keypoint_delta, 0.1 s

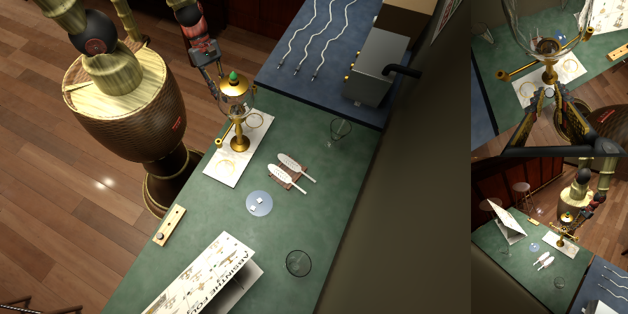R -98 786 644, 28 85 -44, -84 -1 -55, 22. Base. Camera 1862, -6 89 45, 100 6 0

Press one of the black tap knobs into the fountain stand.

R529474521497500504537501523 B500500500
